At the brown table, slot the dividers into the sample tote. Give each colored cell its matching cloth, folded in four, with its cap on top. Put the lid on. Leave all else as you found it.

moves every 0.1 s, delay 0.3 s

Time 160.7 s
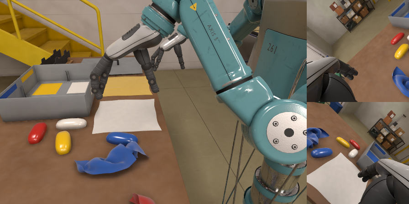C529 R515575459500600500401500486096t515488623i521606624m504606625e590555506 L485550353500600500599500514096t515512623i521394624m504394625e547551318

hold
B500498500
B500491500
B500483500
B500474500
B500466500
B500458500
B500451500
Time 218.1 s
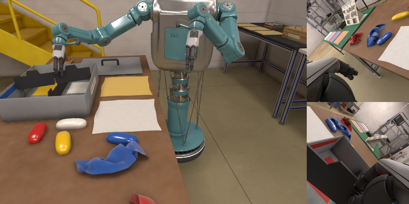C529 R385596498491598483515484402000t513539624i522551626m503554626e421570586 L539576477500600500519500598096t515512623i521394624m504394625e599574515

R500500500499503500500
R500500500499503500500t502516494i498491497
R500500500500503500500
R500500500
hold
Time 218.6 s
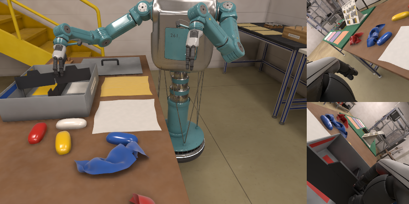C529 R385596498490598483508483402000t513539624i522551626m503554626e421571588 L539576477500600500519500598096t515512623i521394624m504394625e599574515

hold
R500500501t503519493i499489495m501490495
Rt503520492i499488495
R500500500500501501500
Rm502490495
R501500500500500502500
R501499500500500502500
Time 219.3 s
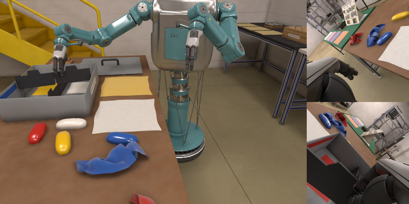C529 R386596498490598483506484402000t513538624i521551626m503554626e421572588 L539576477500600500519500598096t515512623i521394624m504394625e599574515

R501499500
R501500500500501502500
hold
R501500500500500502500
R501499500500500502500
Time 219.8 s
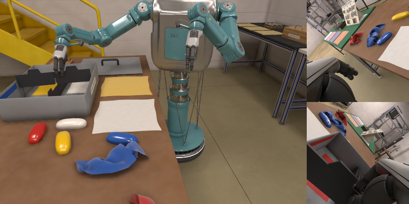C529 R386596498487598483506484401000t514539624i521551626m504554626e421572589 L539576477500600500519500598096t515512623i521394624m504394625e599574515

R501500500500500502500
hold
R501500500500500501500
hold
Rt504520492m501490494
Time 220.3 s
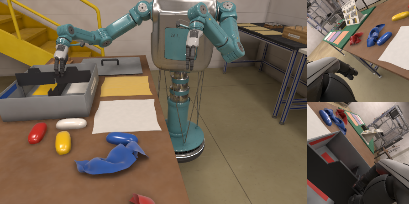C529 R386596498484597484506484401000t514539624i521551626m504554626e421573590 L539576477500600500519500598096t515512623i521394624m504394625e599574515

hold
hold
hold
hold
R499499500501501500500
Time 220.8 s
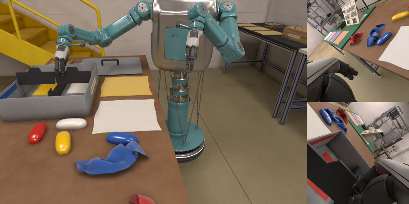C529 R386597498483597484506484401000t514539624i521551626m504553625e422573590 L539576477500600500519500598096t515512623i521394624m504394625e599574515

hold
R500499500500501500500
R499500500500501500500
R499500500500502500500
hold
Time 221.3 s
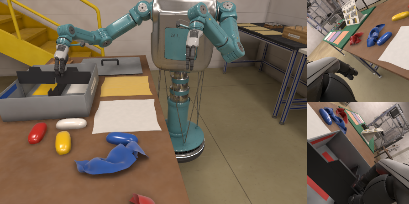C529 R386596498483597485505485401000t515539624i521551626m504553625e421573590 L539576477500600500519500598096t515512623i521394624m504394625e599574515

R499501500500502500500
R499503501
R499504501
R499505500
R500506500
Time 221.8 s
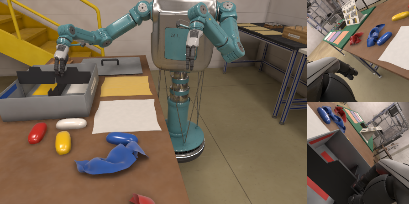C529 R386596498483597485503485401000t515539624i521551626m504553625e422573590 L539576477500600500519500598096t515512623i521394624m504394625e599574515

R500506500
R500500500
hold
hold
hold
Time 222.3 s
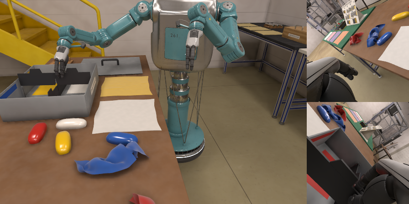C529 R386598498482597485502485401000t514539624i521551626m504553625e422574590 L539576478500600500519500598096t515512623i521394624m504394625e599574515

hold
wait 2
R500499499
R500499499501500500500
R500498499
R500497500501499501500
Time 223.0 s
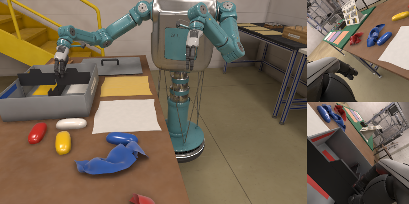C529 R386598498483597485502485401000t515539624i521551626m504553625e422574590 L539576477500600500519500598096t515512623i521394624m504394625e599574515

hold
hold
R501499500500499500500
R501499500501498500500
hold
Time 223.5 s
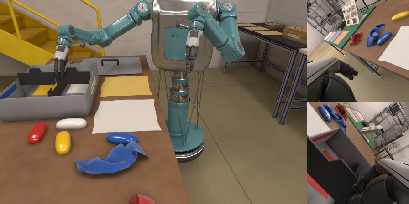C529 R386597498482597486503487401000t515539624i521551626m504553625e422573589 L539576477500600500519500598096t515512623i521394624m504394625e599574515

R500500499501499501500
hold
R500500500501499500500
R499500500501498500500
R499500500
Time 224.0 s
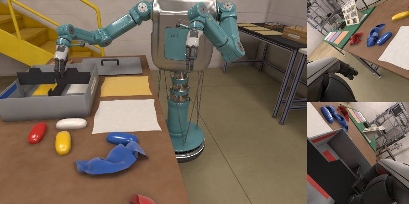C529 R386597498482598487505488401000t515539624i521551626m504553625e421572589 L539576477500600500519500598096t515512623i521394624m504394625e599574515

R500501500
R500503500
R500505500
R500505500
R499504500
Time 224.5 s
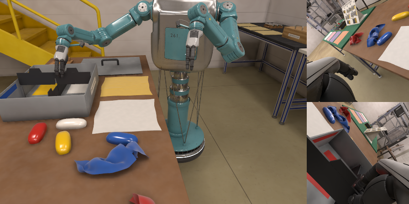C529 R386598498482598488507489401000t515539624i521552626m504553625e421572588 L539576477500600500519500598096t515512623i521394624m504394625e599574515

R499504500
R500504500
R500505500
R499505500
R499504500
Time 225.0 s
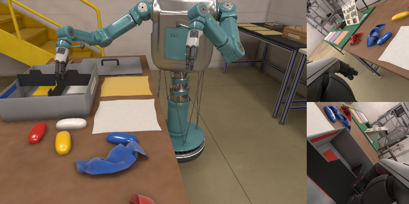C529 R386600498482598488507489401000t515539624i521551626m504553625e422573588 L539576478500600500519500598096t515512623i521394624m504394625e599574515

hold
R499502500
hold
hold
hold
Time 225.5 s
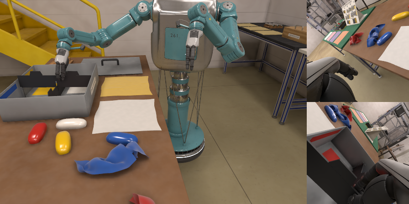C529 R386602498482598488507489401000t515539624i521551626m504553625e422573588 L539576477500600500519500598096t515512623i521394624m504394625e599574515

R499501500
hold
R499502500500500499500
R499504500
R498506500500500498500
R498507500500500498500
R498506499500499498500
R498506500
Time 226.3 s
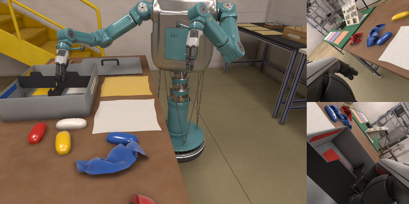C529 R386603498483598488507489401000t515539624i521551626m504553625e422573588 L539576478500600500519500598096t515512623i521394624m504394625e599574515

R498506500
R498506500
R498506500
R499507500
R499507500
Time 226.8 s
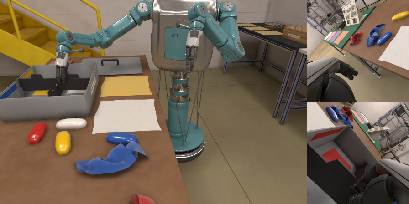C529 R386606498486598488508489401000t515539624i521551626m504553625e423574587 L539576478500600500519500598096t515512623i521394624m504394625e599574515

R499507500
R499506500
R499507500
R499506500
R499506500
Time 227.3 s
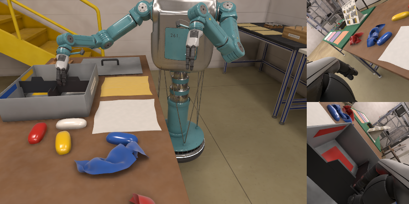C529 R386609498486598488508489401000t515539624i521551626m504553625e423575588 L539576478500600500519500598096t515512623i521394624m504394625e599574515

R499506500
R499506500
R499506500
R500505500
R500505500
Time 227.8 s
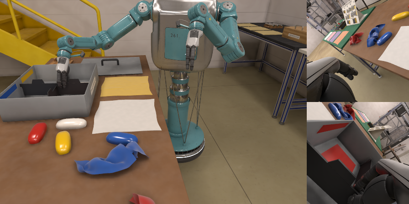C529 R386612498486598488508489401000t515539624i521551626m504553625e424576587 L539576477500600500519500598096t515512623i521394624m504394625e599574515

R499505500
R499504500
R500503500
hold
hold
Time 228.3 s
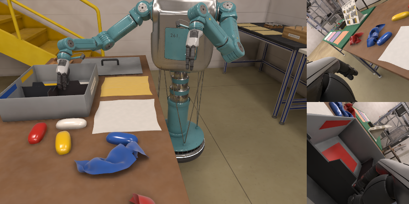C529 R386615498486598488508489401000t515539624i521551626m504553625e425577587 L539576478500600500519500598096t515512623i521394624m504394625e599574515

R500500500t504521492i499488496m500491496
hold
hold
hold
R500500500i499489496m501493496
hold
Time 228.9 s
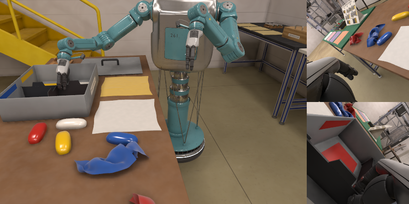C529 R386614497486598488508489401000t515538625i521551626m503552625e425577587 L539576477500600500519500598096t515512623i521394624m504394625e599574515

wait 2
Rt502517494i499492497m501494497
Rt501506498i500497499m500498499
Rt500499500i500501500m500501500
Rt500499500m500501500
Rt500499500i500502501m500502500
Rt500498500i500506502m500503500
Rt501495500i500509500m500506500
Rt501490499i499510498m500510500
Rt500488500i500517500m500514500
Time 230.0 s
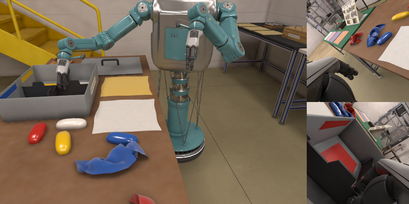C529 R386614497486598488508489401003t514535625i521552626m504554626e425577587 L539576477500600500519500598096t515512623i521394624m504394625e599574515

Rt500492500i500512500m500510500
Rt500497500
hold
hold
hold
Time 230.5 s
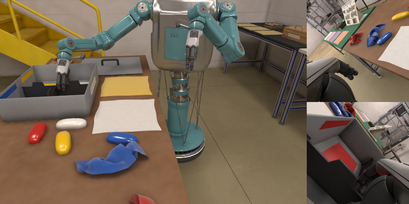C529 R386614498486598488508489401031t515523625i521570626m504569625e425577587 L539576477500600500519500598096t515512623i521394624m504394625e599574515

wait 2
R500496500
R500490500
R500481500
R501472500500501499500
R503463502501501499500
R507457503502501498500
R511456506505503496500
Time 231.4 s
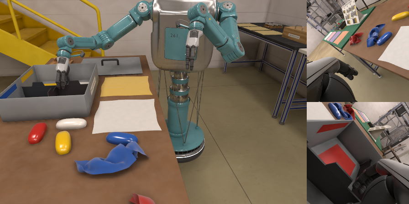C529 R386611497486598488508489401031t515523625i521570626m504570625e424576587 L539576477500600500519500598096t515512623i521394624m504394625e599574515

R516458508507504494500
R520462510507505494500
R524466513505505494500
R530472515503506495500
R534477517502506496500
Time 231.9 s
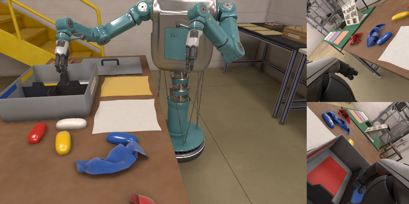C529 R391590500491599494503495400031t515523625i521570626m504570625e420568587 L539576477500600500519500598096t515512623i521394624m504394625e599574515

R532482516501505497500
R527486513500504497500
R520490510500503497500
R514492507500502498500
R507496504
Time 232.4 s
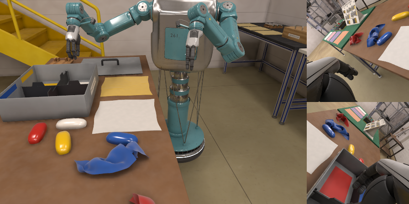C529 R406575508498600500493500400031t515523625i521570626m504570625e417565591 L539576477500600500519500598096t515512623i521394624m504394625e599574515

hold
hold
hold
R501498500 L500498500
R501491500e499489502 L500491501e500492502
R500483500e499478504 L500483501e498485506
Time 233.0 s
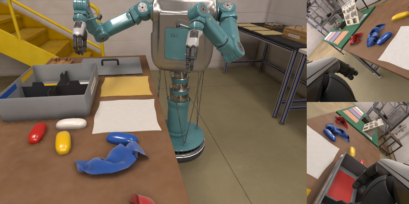C529 R413572511500600500489500401031t515523625i521570626m504570625e417566593 L539576477500600500519500598096t515512623i521394624m504394625e599574515

R500475501e499471505 L500476501e495480508
R500472501e498470503 L500472501e492479508
R499474500e499471503 L500474500e493479507
R500476499e500474503 L500477499e495480507
R500480500e501477503 L501480500e497481507
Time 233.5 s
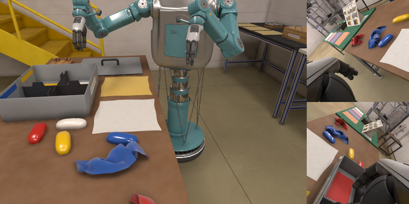C529 R413565511500600500490500401031t515523625i521570626m504570625e417558594 L539569478500600500519500598096t515512623i521394624m504394625e597568517

R500479500e501477502 L500479500e496481507
R500480500e501477502 L499480500e496482507
R500481499e500477503 L500481499e495483508
R500486499e501479504 L500486499e496486510
Re501486504 Le496493509
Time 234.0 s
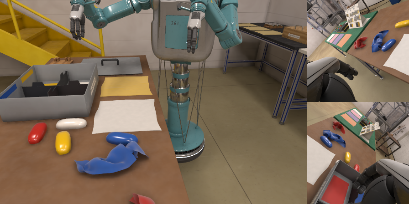C529 R413553511501600500489500401031t515523625i521570626m504570625e417544595 L539557478500600500519500598096t515512623i521394624m504394625e594557521

L500499500
hold
hold
hold
hold
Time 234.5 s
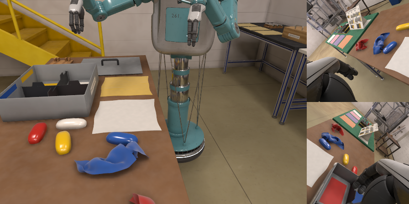C529 R413547511501600500489500401031t515523625i521570626m504570625e417536596 L539551478500600500519500598096t515512623i521394624m504394625e592552525

B500500499
B501503494
B501506486
B502510478
B503513470
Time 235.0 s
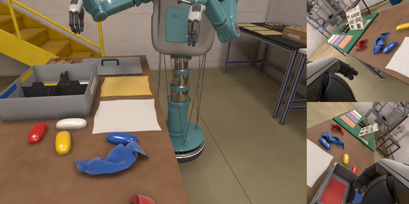C529 R413547511500600500489500401031t515523625i521570626m504570625e417536596 L539551478500600500519500598096t515512623i521394624m504394625e592552524

B504517462
B504520455
B505522449
B506525443
B507528437
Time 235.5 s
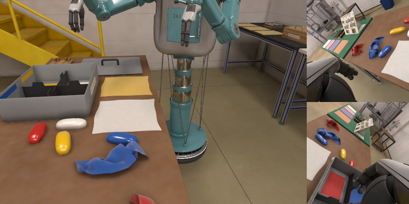C529 R409547522501600500480500402031t515523625i521570626m504570625e422536606 L532551476500600500529500596096t515512623i521394624m504394625e590552518

B508530432
B509531428
B509532424
B509534421
B509535419
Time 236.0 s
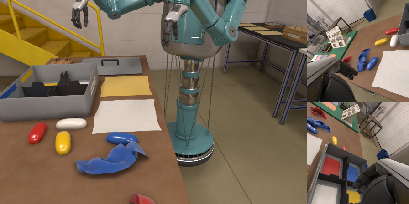C529 R407547548500600499459500409031t515523625i521570626m504570625e438536628 L516551476500600500549500587096t515512623i521394624m504394625e581552504

B510535418
B510535418
B509535419
B509535420
B509534422
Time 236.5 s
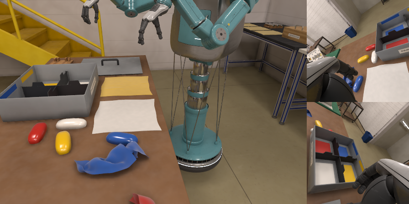C529 R412547583500600499433500426031t515523625i521570626m504570625e465536650 L495551482500600500573500568096t515512623i521394624m504394625e565552489

B509532426
B508531430
B507529433
B507526438
B506524444
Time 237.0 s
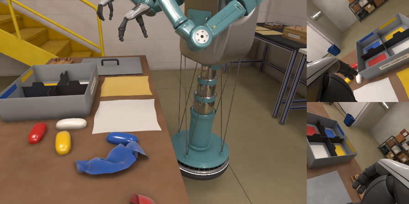C529 R427547615500600499414500449031t515523625i521570626m504570625e498536663 L476551494500600500590500543096t515512623i521394624m504394625e545552480

B505522451
B504519458
B504515465
B503512472
B502508480
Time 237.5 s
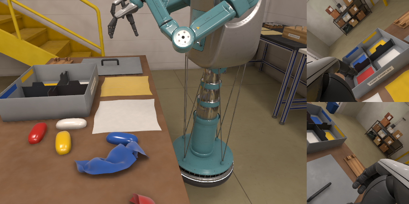C529 R444547635500600499405500470031t515523625i521570626m504570625e524536666 L465551506500600500598500522096t515512623i521394624m504394625e529552476

B501505489
hold
hold
hold
hold
